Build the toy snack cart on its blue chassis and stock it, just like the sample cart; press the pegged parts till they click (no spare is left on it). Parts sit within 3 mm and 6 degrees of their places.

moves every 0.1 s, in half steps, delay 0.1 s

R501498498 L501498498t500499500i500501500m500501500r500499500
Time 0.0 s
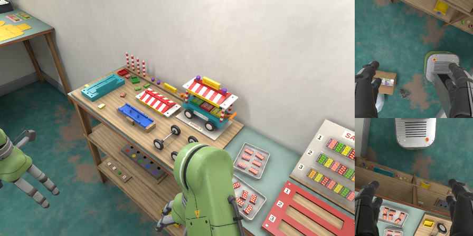C544 R514644304500600500406500533126t518426647i518574647m482574647r482426647e526601230 L408644329500600500594500467126t518574647i518426647m482426647r482574647e432604259

R512486497500496500500t500502501i500499501m500499501r500501501 L504498499500506500500t500494500i500506500m500506500r500494500
R528468495500488500500t500514504i500479505m500479505r500521505 L508496500500514500500t500488500i500512500m500512500r500488500
R550460496500480500500t500502500i500497500m500497500r500503500e508484500 L513494501500520500500t500489500i500512500m500512500r500488500
R575462496500474500500t500510503i500484504m500484504r500516504e511490502 L515494501500522500500t500491500i500511500m500511500r500489500
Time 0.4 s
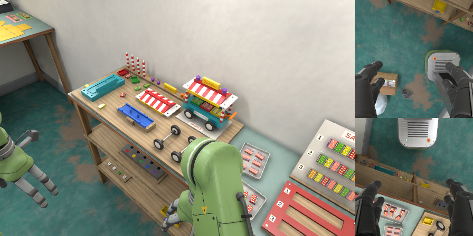C544 R518640304500600500404500527115t518433649i518565650m482565650r482435650e527599230 L409644330500600500592500460114t518565647i518435647m482435647r482565647e432604260

R590470497500472500500t500527502i500460500m500460500r500540500e513492503 L517494502502522500500t500494500i500504500m500504500r500496500
R596478496500472500500t500502500i500496500m500496500r500504500e514494505 L517494502502522501500t500498500i500501500m500501500r500499500
R596484496500474500500t500513500i500479499m500479499r500521499e514496507 L515496501500522502500t500493502i500519501m500519501r500481501e502494500
R591490495500474498500t500480495i500530494m500530494r500470494e515498511 L513494501500522500500t500503500i500502500m500502500r500498500e502490500
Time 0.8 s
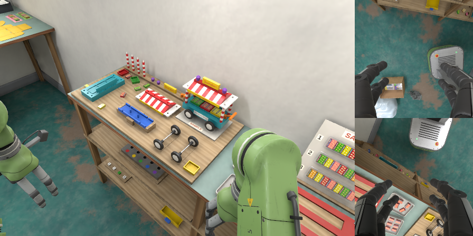C544 R538634303499600500400499507082t518446651i518544652m482544652r482456652e529598230 L413643330499600501584501445101t518558647i518441647m482441647r482559647e433604260

R577500494500476498500i500524495m500524495r500476495 L513494503500522500500t500499500i500501500m500501500r500499500
R559508496500482498500 L515496503500520500500t500501499i500492499m500492499r500508499
R536506497501488498500 L515496501500520500500t500499499
L515496501500522500500
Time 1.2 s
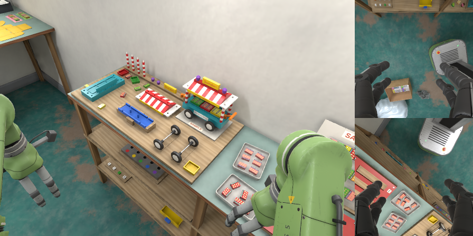C544 R553634302499600500400499492121t518431647i518568647m482568647r482432647e533597232 L416642331499600501574501433096t518557647i518445647m482445647r482555647e433603260

Rt500499500 L513496501500522500500
L513494503500522500500
L513494503500522500500
L513496503500522500500
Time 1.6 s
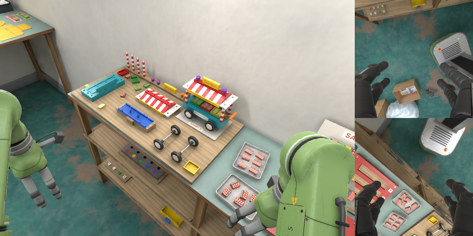C544 R554634302500600500400500490124t518430647i518570647m482570647r482430647e533598232 L418642332499600500563501422098t518557647i518443647m482443647r482557647e433603260

L515496503500522500500
L515494503500522500500
L515494503500522500500
L513496501500522500500
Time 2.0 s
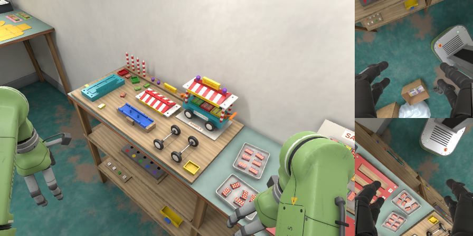C544 R554635302500600500400500491124t518430647i518570647m482570647r482430647e533598232 L422641333499600500547501412098t518557647i518443647m482443647r482557647e434603261

L513496501500522500500
L515494503500522500500
L515494503500520500500
L513496503500520500500
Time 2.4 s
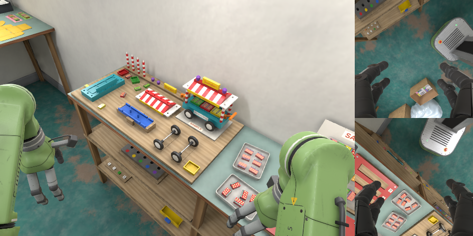C544 R554634302500600500400500491124t518430647i518570647m482570647r482430647e533598232 L425640334498600501532501405098t518557647i518443647m482443647r482557647e434603261

L513496503500522500500
L515496501500522500500
L510496500502516500500
hold
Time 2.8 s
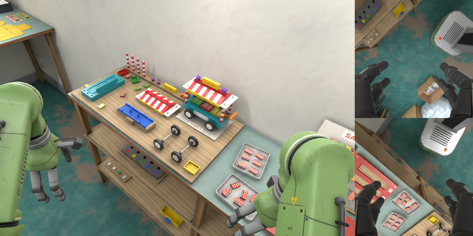C544 R554635302500600500400500491124t518430647i518570647m482570647r482430647e533598232 L428639335498600501516501401098t518557647i518443647m482443647r482557647e434603262

hold
L500498500
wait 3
R501498496
hold
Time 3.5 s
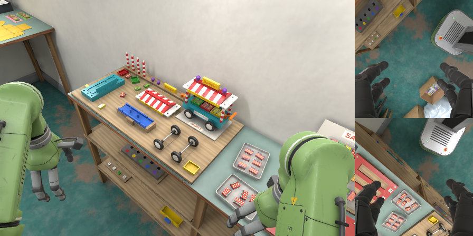C544 R554635302500600500400500491124t518430647i518570647m482570647r482430647e533598232 L428639335499600501515502401098t518557647i518443647m482443647r482557647e434603262

hold
R500500498 L501498498500502500500
L506498499500510500500
L511496502500518500500
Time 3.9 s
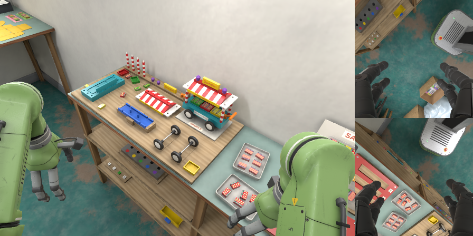C544 R554634302500600500400500491124t518430647i518570647m482570647r482430647e533598232 L428639335499600501515502401098t518557647i518443647m482443647r482557647e434603262

L513494503500522500500
Re500502500 L515494503500522500500e502488501
L515496501500522500500
L515496501500522500500
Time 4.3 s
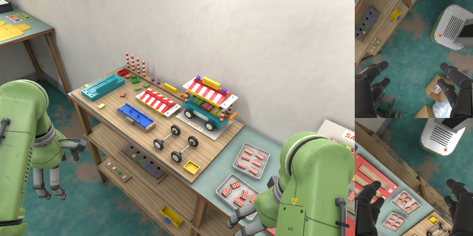C544 R554635302500600500400500491124t518430647i518570647m482570647r482430647e533598232 L431638336499600501502501400098t518557647i518443647m482443647r482557647e435602263

L513496503500522500500
L513494503500522500500
L515496501500522500500
L515496501500522500500
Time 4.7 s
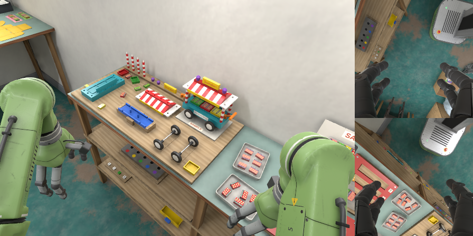C544 R554634302500600500400500491124t518430647i518570647m482570647r482430647e533598232 L434637337499600501483501402098t518557647i518443647m482443647r482557647e435601264

L513494503500522500500
L513494503500522500500
L515496503500522500500
L515496503500522500500
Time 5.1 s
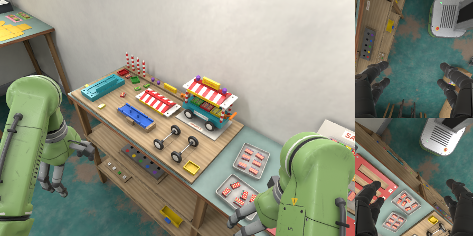C544 R554634302500600500400500491124t518430647i518570647m482570647r482430647e533598232 L437636337499600501466501406098t518557647i518443647m482443647r482557647e436601265

L513494501500522500500
L513494501500520500500
L513494503502520500500
L515496503502522500500
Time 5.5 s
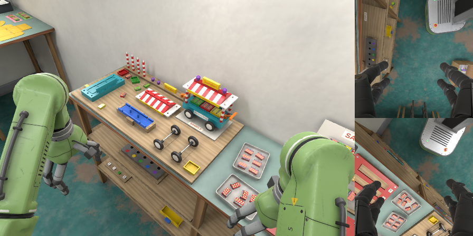C544 R554635302500600500400500491124t518430647i518570647m482570647r482430647e533598232 L440636338499600501451501413098t518557647i518443647m482443647r482557647e436601266

L515496503500522500500
L515494503500522500500
L513494503500522500500
L513494501500522500500
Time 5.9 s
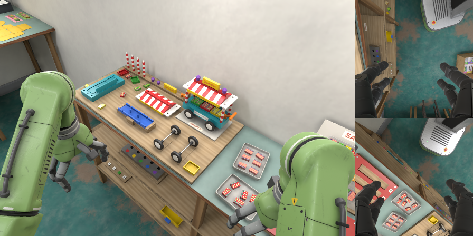C544 R554634302500600500400500491124t518430647i518570647m482570647r482430647e533598232 L444635339499600502438501422098t518557647i518443647m482443647r482557647e437601267

L513494501500522500500
L515496503500522500500
L515496503500522500500
L513496501500522500500
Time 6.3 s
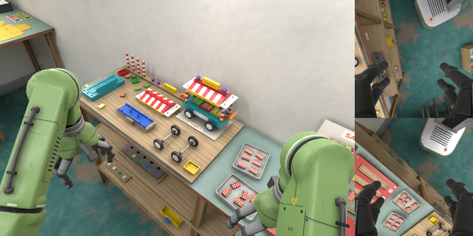C544 R554634302500600500400500491124t518430647i518570647m482570647r482430647e533598232 L447634340499600502425501434098t518557647i518443647m482443647r482557647e438601268

L513494503500522500500
L513494503502522500500
L513494501502520500500
L513496501500520500500
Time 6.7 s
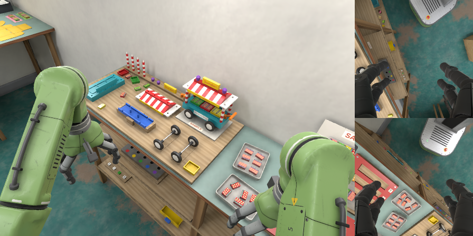C544 R554634302500600500400500491124t518430647i518570647m482570647r482430647e533598232 L450633341500600502416501445098t518557647i518443647m482443647r482557647e438600269

L515496503500522500500
L515496503500522500500
L513494503500522500500
L513494501500522500500
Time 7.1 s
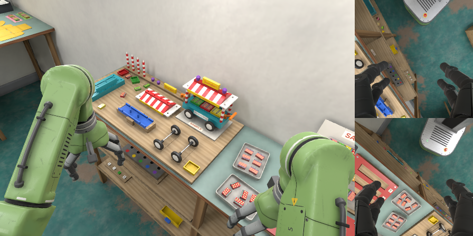C544 R554634302500600500400500491124t518430647i518570647m482570647r482430647e533598232 L453633342500600502408501462098t518557647i518443647m482443647r482557647e439599271

L513496501500522500500
L512496499500522500500
L511498495500522500500
L511500493500522500500
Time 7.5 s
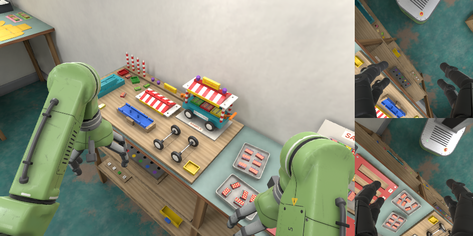C544 R554635302500600500400500491124t518430647i518570647m482570647r482430647e533598232 L456632343500600502403501476098t518557647i518443647m482443647r482557647e440598272

L510500491500522500500
L510500489500522500500
L510502489500520500500
L510502491500520500500
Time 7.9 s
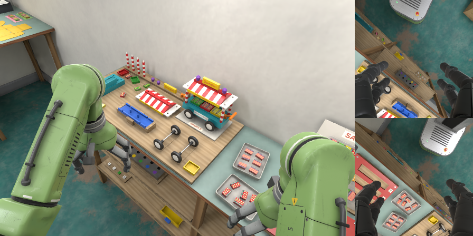C544 R554635302500600500400500491124t518430647i518570647m482570647r482430647e533598232 L458632341500600502400500494098t518557647i518443647m482443647r482557647e440599271

L510500491500522500500
L510500491500522500500
L510500491500522500500
L508502490500522500500
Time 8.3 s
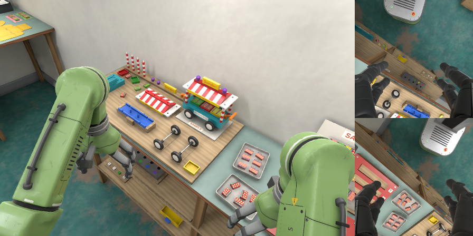C544 R554635302500600500400500491124t518430647i518570647m482570647r482430647e533598232 L461632339500600502401500511098t518557647i518443647m482443647r482557647e441599270

L508502490500522500500
L510502489498522500500
L510500491498522500500
L510500491500522500500
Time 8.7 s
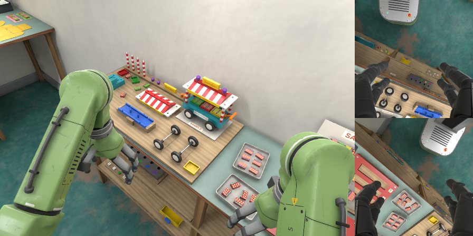C544 R554634302500600500400500491124t518430647i518570647m482570647r482430647e533598232 L463633338500600501404500527098t518557647i518443647m482443647r482557647e441599269

L510502491500522500500
L510502489500520500500
L508500490500520500500
L508500492500522500500
